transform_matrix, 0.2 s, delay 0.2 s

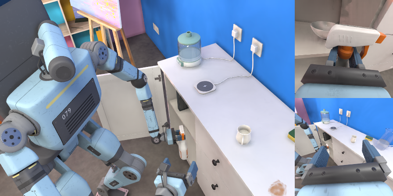R 634 -105 1079, 3 100 -7, 96 -1 28, 94. L 400 479 501, 88 48 0, 48 -88 0, 33. Camera 875 -614 1904, -40 63 -66, 90 42 -14
right matrix: -0.278 0.960 0.028 0.634 0.076 -0.007 0.997 -0.105 0.958 0.280 -0.071 1.079; gripper: 0.094
left matrix: 0.002 0.483 0.876 0.400 -0.003 -0.876 0.483 0.479 1.000 -0.004 0.000 0.501; gripper: 0.033

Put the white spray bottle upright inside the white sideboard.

right matrix: -0.279 0.960 0.028 0.634 0.075 -0.007 0.997 -0.106 0.958 0.280 -0.070 1.046
left matrix: 0.001 0.483 0.876 0.400 -0.004 -0.876 0.483 0.479 1.000 -0.004 0.001 0.467; gripper: 0.000
